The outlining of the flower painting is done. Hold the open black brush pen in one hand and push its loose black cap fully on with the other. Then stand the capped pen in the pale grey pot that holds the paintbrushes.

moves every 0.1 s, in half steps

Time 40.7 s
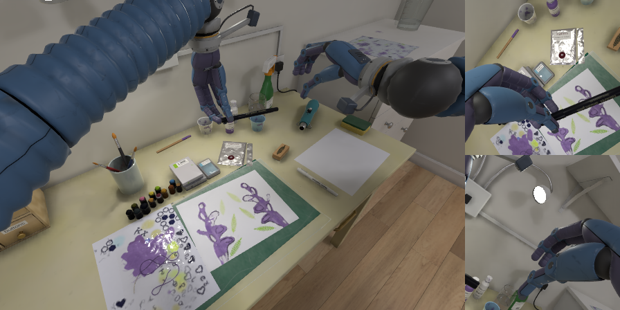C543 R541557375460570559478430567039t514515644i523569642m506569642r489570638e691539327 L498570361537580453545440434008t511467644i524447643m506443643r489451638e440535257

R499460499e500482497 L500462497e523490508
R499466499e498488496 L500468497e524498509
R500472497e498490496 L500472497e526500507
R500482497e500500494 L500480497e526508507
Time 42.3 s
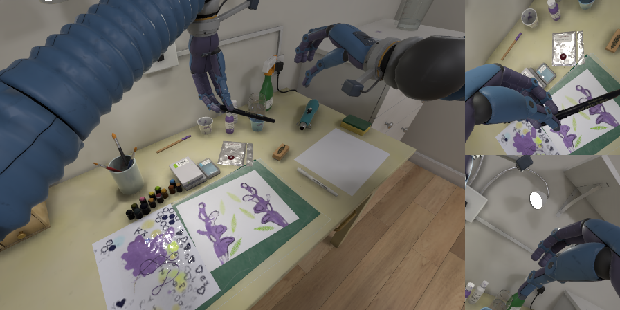C543 R541551375460570560477430567039t514515644i523569642m506569642r489570638e691536326 L497564361536580453544440433006t514467644i524448642m506444642r489452638e444536257

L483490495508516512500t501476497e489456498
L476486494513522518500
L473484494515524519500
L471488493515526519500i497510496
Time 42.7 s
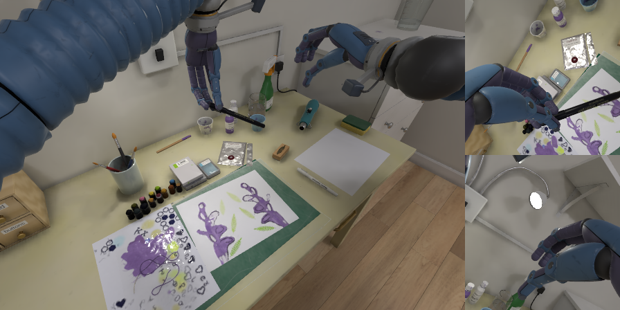C543 R541551375460570560477430567039t514515644i523569642m506569642r489570638e691536326 L491563361517588456539453421006t513466644i524448642m506443642r489451638e439528255

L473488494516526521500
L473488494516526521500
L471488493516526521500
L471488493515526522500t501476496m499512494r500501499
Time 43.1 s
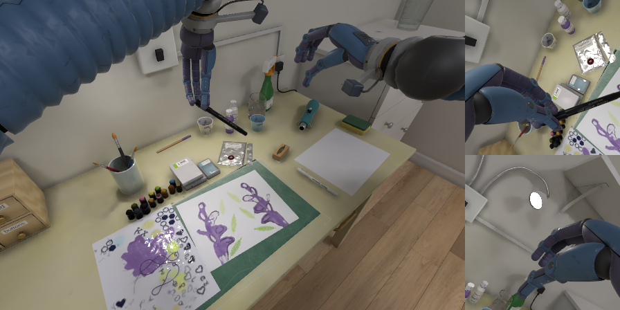C543 R541551375460570560477430567039t514515644i523569642m506569642r489570638e691536326 L484562361494594466528469409006t513466644i523448642m506443643r489451638e433525251

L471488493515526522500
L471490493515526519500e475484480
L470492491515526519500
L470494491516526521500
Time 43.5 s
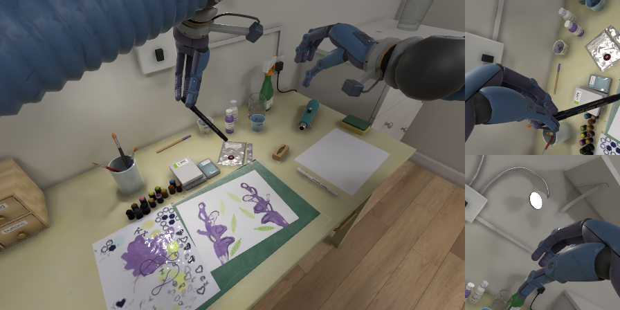C543 R541551375460570560477430567039t514515644i523569642m506569642r489570638e691536326 L476561361474594480514483402006t512466644i523448642m506443642r489451637e427521245

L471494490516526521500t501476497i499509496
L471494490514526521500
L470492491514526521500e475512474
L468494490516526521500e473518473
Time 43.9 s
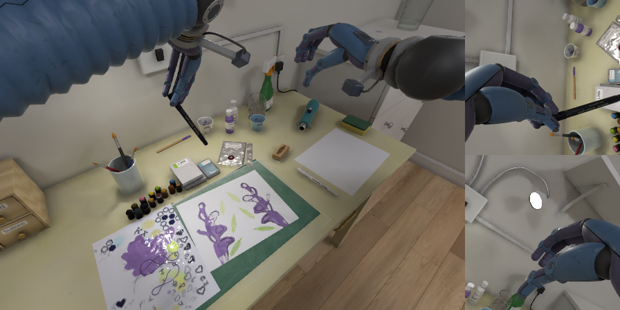C543 R541551375460570560477430567039t514515644i523569642m506569642r489570638e691536326 L469560360457590497496495400005t512466644i524449642m506443643r489451637e420521239

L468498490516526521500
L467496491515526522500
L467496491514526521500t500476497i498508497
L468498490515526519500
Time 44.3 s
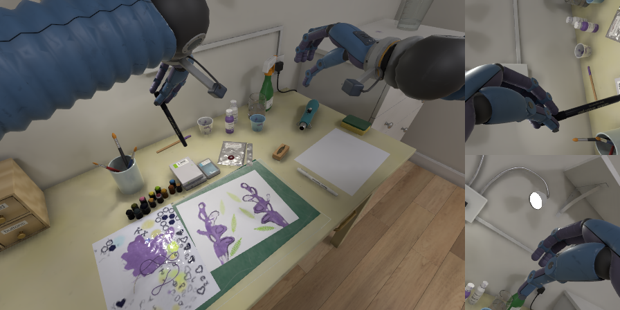C543 R541551375460570560477430567039t514515644i523569642m506569642r489570638e691537326 L461559360444581517476503403005t511466644i523449642m506443643r489451637e412522230

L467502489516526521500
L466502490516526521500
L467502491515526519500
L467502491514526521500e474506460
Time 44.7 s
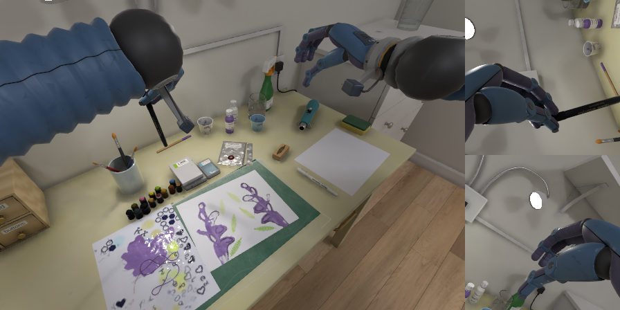C543 R541551375460570560477430567039t514515644i523569642m506569642r489570638e691537326 L454560360438569537457509410005t511466644i523449642m506443643r489451637e405525220

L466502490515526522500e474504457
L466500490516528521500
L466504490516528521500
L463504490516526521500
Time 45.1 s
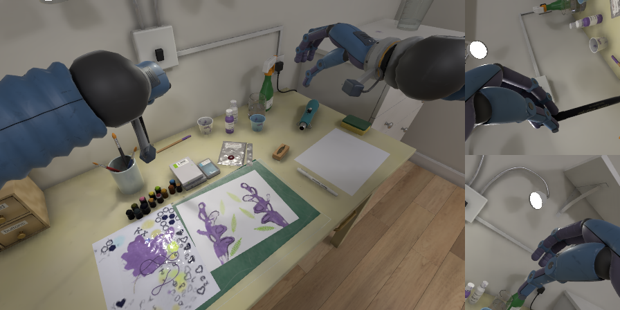C543 R541551375460570560477430567039t514515644i523569642m506569642r489570638e691536326 L446560359437553557438510422005t511466644i523449642m506443643r489451637e399526209

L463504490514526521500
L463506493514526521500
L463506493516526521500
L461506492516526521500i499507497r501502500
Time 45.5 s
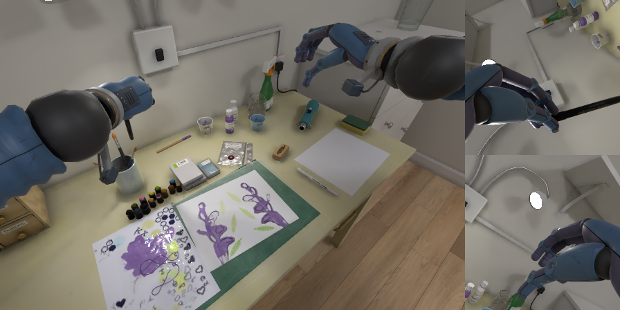C543 R541551375460570560477430567039t514515644i523569642m506569642r489570638e691536326 L439561359443536574423507437005t511466644i523449642m506443643r489451637e394530199

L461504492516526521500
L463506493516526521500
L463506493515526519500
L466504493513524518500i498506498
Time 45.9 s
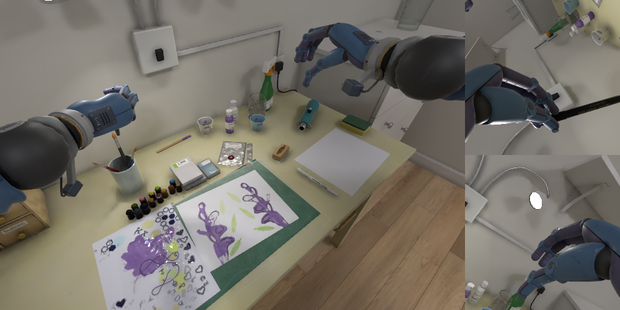C543 R541551375460570560477430567039t514515644i523569642m506569642r489570638e692536326 L432562359453521586412502452005t511466644i524449642m506443643r489450638e391535190

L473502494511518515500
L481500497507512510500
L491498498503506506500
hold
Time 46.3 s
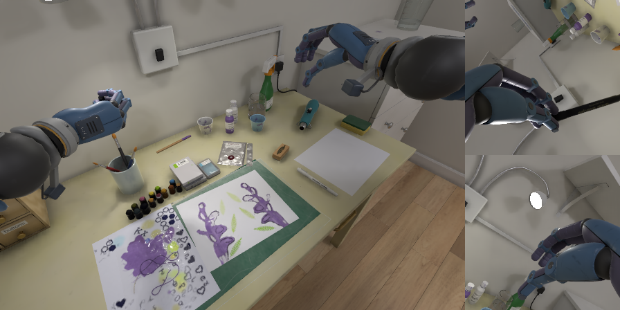C543 R541551375460570560477430567039t514515644i523569642m506569642r489570638e692536326 L428562359461513591408496461005t511466644i524449642m506443643r489451638e390537186

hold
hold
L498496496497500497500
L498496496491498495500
